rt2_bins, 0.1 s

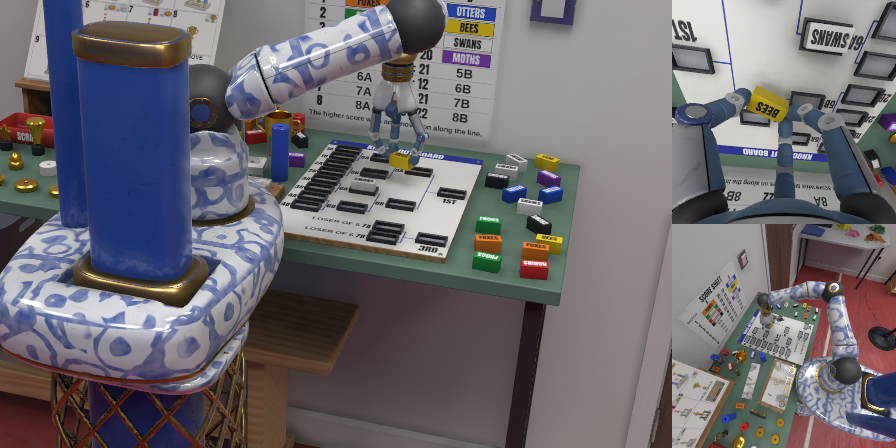R 512 -207 70, 2 -1 -100, 39 92 0, 31, tips 0 -48 147, 8 7 146, -9 7 146. Base. Camera -1269 -551 764, 88 22 -43, 26 -96 4

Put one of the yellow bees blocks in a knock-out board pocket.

0 129 140 124 127 127 149 227 128 128 128 128 128 128 128 128 128 128 128 128
